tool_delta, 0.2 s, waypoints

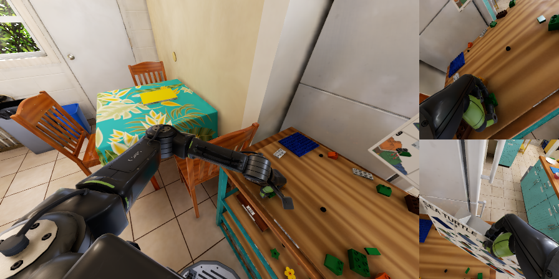R 638 73 135, -35 91 22, 93 32 18, 0, tips 16 40 124, 21 53 125, 4 53 125, -12 52 121, -27 50 109. L 229 507 266, 1 100 0, -90 1 -43, 9, tips 17 -29 106, 18 -63 108, 6 -44 71, -10 -40 63, -21 -39 57. Base. Head 24 41. Camera 1362, 0 66 75, 100 0 0

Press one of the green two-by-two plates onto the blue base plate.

R500500499500500500501t503519492i499486493m500497499r501498499l501500499 L500500501500500500491t500498499i501505498m500500497r500500497l501500498 B500500500
